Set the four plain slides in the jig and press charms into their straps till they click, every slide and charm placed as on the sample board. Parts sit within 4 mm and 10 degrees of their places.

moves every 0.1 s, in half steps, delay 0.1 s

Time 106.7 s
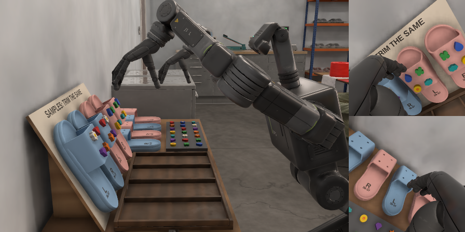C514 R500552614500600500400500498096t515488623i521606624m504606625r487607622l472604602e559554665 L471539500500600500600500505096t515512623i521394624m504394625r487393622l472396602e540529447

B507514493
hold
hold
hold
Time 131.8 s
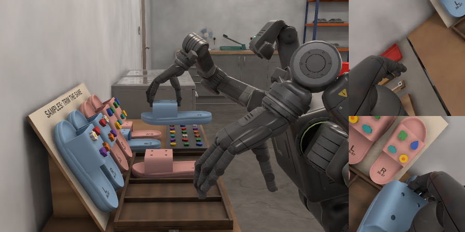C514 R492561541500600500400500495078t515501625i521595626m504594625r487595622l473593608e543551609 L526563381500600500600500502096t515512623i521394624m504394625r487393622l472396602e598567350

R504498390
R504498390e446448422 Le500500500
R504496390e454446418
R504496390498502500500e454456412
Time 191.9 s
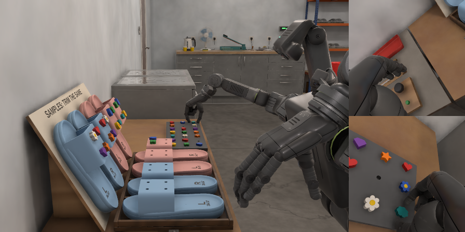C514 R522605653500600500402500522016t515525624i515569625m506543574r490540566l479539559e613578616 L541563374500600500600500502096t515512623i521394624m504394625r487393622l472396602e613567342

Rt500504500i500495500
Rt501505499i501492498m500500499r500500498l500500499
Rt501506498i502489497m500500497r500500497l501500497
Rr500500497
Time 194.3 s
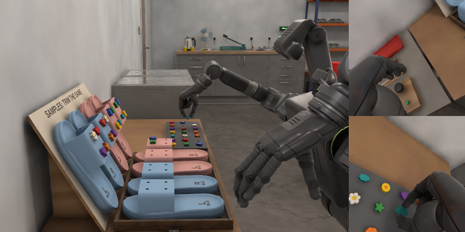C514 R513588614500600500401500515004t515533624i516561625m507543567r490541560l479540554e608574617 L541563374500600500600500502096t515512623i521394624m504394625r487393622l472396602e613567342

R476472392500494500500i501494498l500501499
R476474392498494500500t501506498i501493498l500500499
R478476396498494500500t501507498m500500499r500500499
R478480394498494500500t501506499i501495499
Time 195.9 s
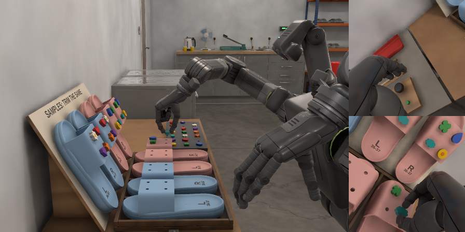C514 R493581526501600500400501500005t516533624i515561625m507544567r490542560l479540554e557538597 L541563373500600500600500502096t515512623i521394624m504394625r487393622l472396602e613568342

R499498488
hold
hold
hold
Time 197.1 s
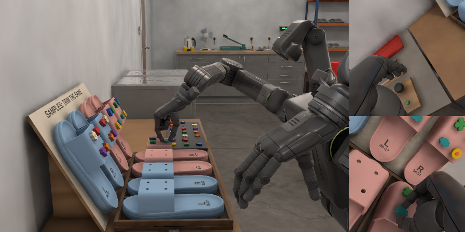C514 R493587523500600500400500498005t516533624i515561625m507544567r490542560l479540554e554540596 L541563374500600500600500502096t515512623i521394624m504394625r487393622l472396602e613568342

hold
hold
Rt500502500i500498500
Rt500499500i500499500
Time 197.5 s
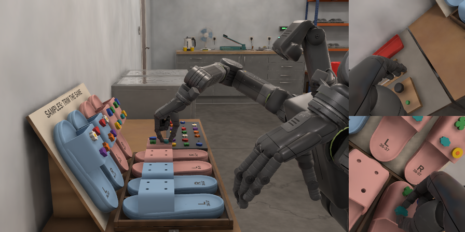C514 R493588523500600500400500498005t516533624i515561625m507544567r490542560l479540554e554540596 L541563374500600500600500502096t515512623i521394624m504394625r487393622l472396602e613568342

Ri500501500
Rt500498500i500502500
Rt500498500i500502500
Rt500497500i500503500
Rt500494500i500505500m500500502r500500502l500500502
Rr500498503l500500503
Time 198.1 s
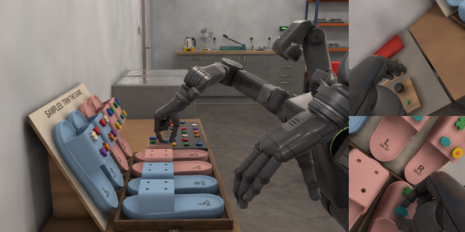C514 R493588524500600500400500498009t515530624i515564626m507544568r490542560l479540554e554540596 L541563374500600500600500502096t515512623i521394624m504394625r487393622l472396602e613568342

Rr500498503
Rm499500502r500499503
Rl500500502
Rm500500502r500500502
Rm500500502r500500502
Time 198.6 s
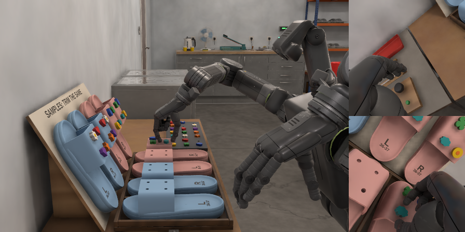C514 R493588524500600500400500498016t515525624i515568626m506544571r490540564l479540558e554540596 L541563374500600500600500502096t515512623i521394624m504394625r487393622l472396602e613568342

Rm500500502l500499501
Rm500500502
R502496502
R502492502m500500501
R502488502m500499501
R504486500
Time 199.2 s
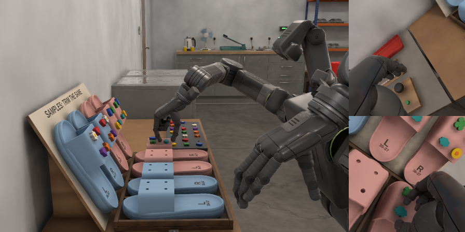C514 R493587524500600500400500498016t515525624i515569626m506544573r490540566l478539560e554540596 L541563374500600500600500502096t515512623i521394624m504394625r487393622l472396602e613568342

R508482501m500500501
R516482499
R528490500e512488503
R530500500e512492505
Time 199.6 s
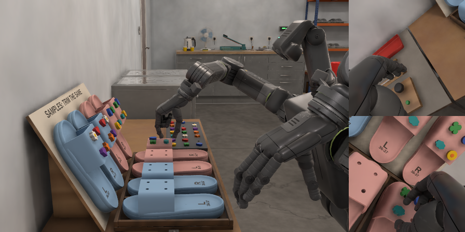C514 R495584523500600500400500498016t515525624i515569626m506544574r490540566l478539560e555539596 L541563374500600500600500502096t515512623i521394624m504394625r487393622l472396602e613568342

R520506501
R508518501
R502528502
R502528502
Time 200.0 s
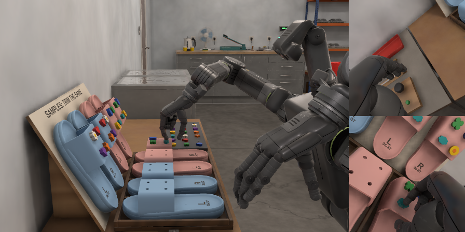C514 R498586523499600499400499498015t515525624i515568625m506544574r490540566l478539560e557539597 L541563374500600500600500502096t515512623i521394624m504394625r487393622l472396602e613568342

R504528502
hold
hold
R506510502i500502501
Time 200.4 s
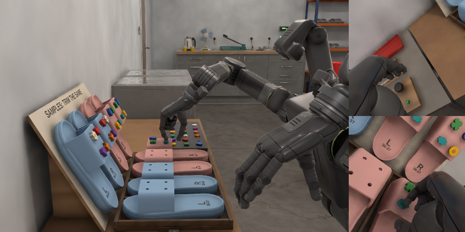C514 R498586523497600499400497498015t515525624i515567625m506544575r490540566l478539560e557540597 L541563373500600500600500502096t515512623i521394624m504394625r487393622l472396602e613568342

R506492506i499503501
R506476525
R508462549500502498500
R510470579500510498500i500499500
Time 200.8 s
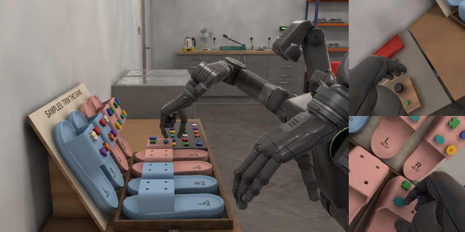C514 R499583526500600500400500498016t515525624i515569626m506544575r490540566l478539560e558540598 L540563373500600500600500502096t515512623i521394624m504394625r487393622l472396602e612568342

R507486601500516498500e559524544
R502498612500518500500e565532545
R500500612502516500500e561534539
R500500612502516500500
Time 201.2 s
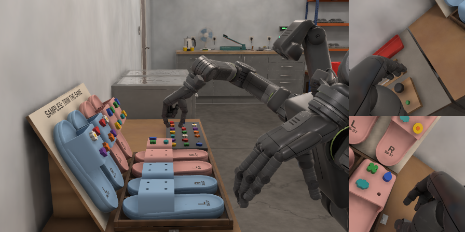C514 R499581547500600499400500509016t515525624i515569626m506544575r490540566l478539560e570545607 L541563374500600500600500502096t515512623i521394624m504394625r487393622l472396602e613567342

R500498612500516500500
R500500612500516500500
R500502612500516500500
R500508610502516500500
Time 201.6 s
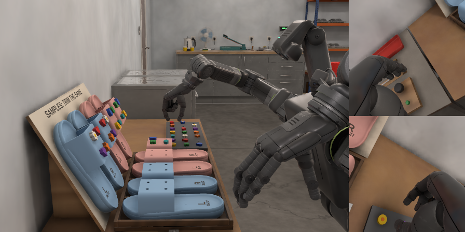C514 R499581570500600499402500520016t515525624i515569626m506544575r490540566l478539560e581553613 L541563374500600500600500502096t515512623i521394624m504394625r487393622l472396602e613568342

R498514610502518500500
R498524606500516500500
R499534602500514500500
R499552592502512500500
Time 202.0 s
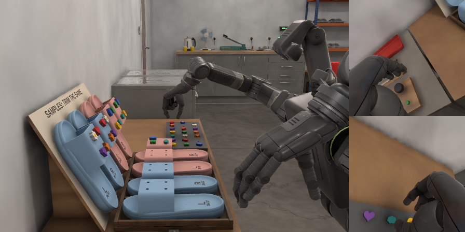C514 R498585594500600499405501532016t515525624i515569626m506544575r490540566l478539560e590560616 L541563374500600500600500502096t515512623i521394624m504394625r487393622l472396602e613568342

R498564580502512500500
R500566558502510500500
R499560536500508502500
R501550516
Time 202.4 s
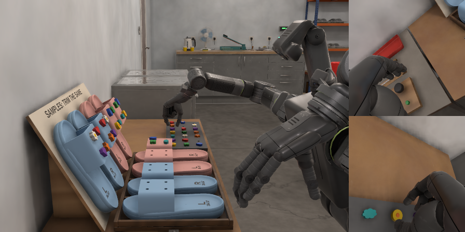C514 R497598609501600500408501539016t515525624i515569626m506544575r490540566l478539560e595565617 L541563374500600500600500502096t515512623i521394624m504394625r487393622l472396602e613568342

R502540504
R502522498502500500500
hold
hold
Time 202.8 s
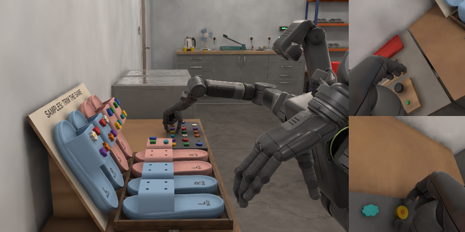C514 R497605610500600500408500540016t515525624i515569626m506544575r490540566l478539560e597567617 L541563374500600500600500502096t515512623i521394624m504394625r487393622l472396602e613568342

hold
Rt500506500i501493500
Rt500511500
Ri501493500
Rt499500500i500496499
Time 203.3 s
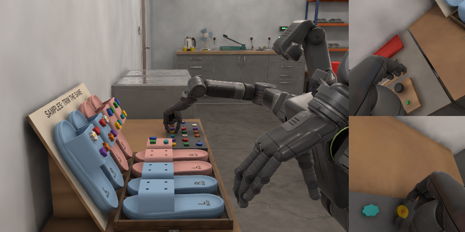C514 R497605610500600500408500540009t515531625i515566626m506544575r490540566l478539560e597567617 L541563374500600500600500502096t515512623i521394624m504394625r487393622l472396602e613568342

Rt501503498i501492497m500500499r500500499l501500499
Rt501505498i501489497m500500497r500500497l501500497
Rt501507498i501491498
Rt501508498m500500497r500500497
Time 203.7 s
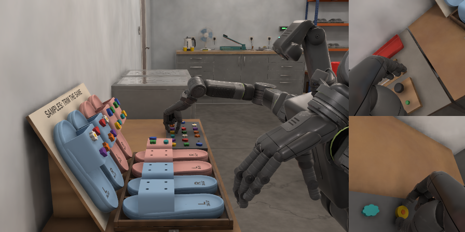C514 R497605610500600500408500540009t515529624i515563625m507544573r490540564l479539558e597567617 L541563374500600500600500502096t515512623i521394624m504394625r487393622l472396602e613568342

Rm500500497r500500497l500500498
Rm500500497l500500498
Rm500500497r500500497l501501498
R502496500m500500497l501501498
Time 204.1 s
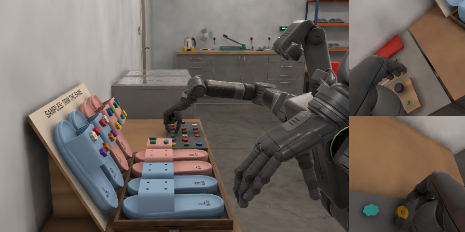C514 R497605610500600500408500540009t515530624i515563626m507544569r490540561l479539555e597567617 L541563374500600500600500502096t515512623i521394624m504394625r487393622l472396602e613568342

R502486500
R500470496m500500497r500501498l500501498
R499454490
R498446470
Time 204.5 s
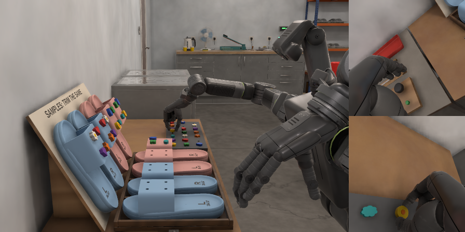C514 R497602609500600500408500540009t515530624i515563626m507544566r491540559l479540553e596566617 L541563374500600500600500502096t515512623i521394624m504394625r487393622l472396602e613568342

R498448440m500500499r499501499l500501499
R496450415e464472493
R495452407e461462491 Le506498500
R495454405e455460487
